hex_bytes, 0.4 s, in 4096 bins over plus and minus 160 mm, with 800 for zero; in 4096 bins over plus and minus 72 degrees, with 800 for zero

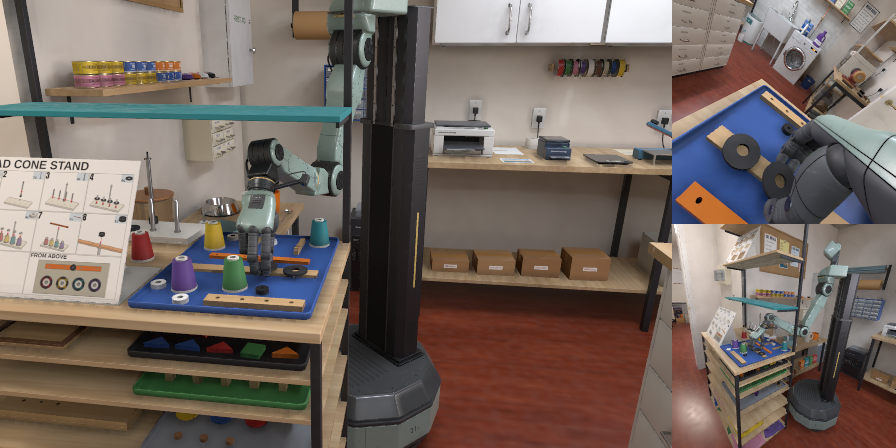R -161 440 1075, 0 100 0, -10 0 -100, 48, tips 20 22 149, 31 89 150, 8 89 149, -14 49 72. Base. Camera 1327, 0 31 95, 100 0 0

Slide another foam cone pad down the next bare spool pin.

6FC6AE6A577681084CB54800800800800800800800800800800800800800800800
